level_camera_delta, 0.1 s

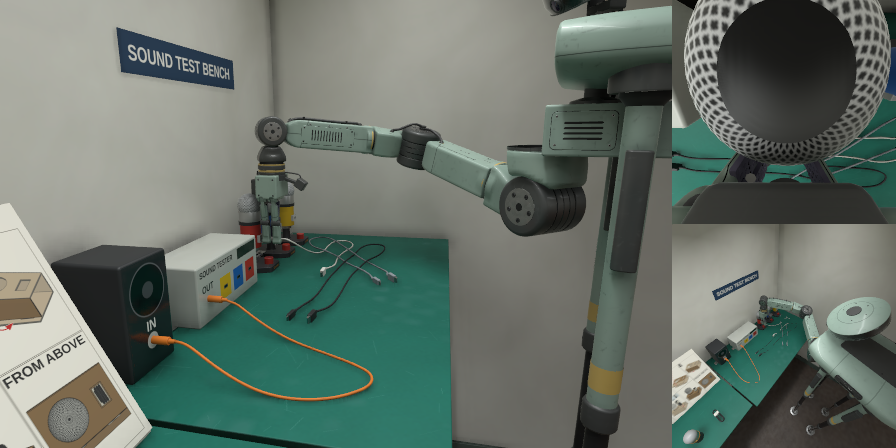R -155 259 1052, -2 100 -1, 22 1 98, 11. Base. Camera 1145, 0 22 98, 100 1 0

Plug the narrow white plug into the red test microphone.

R493501502500500500489 B500500500
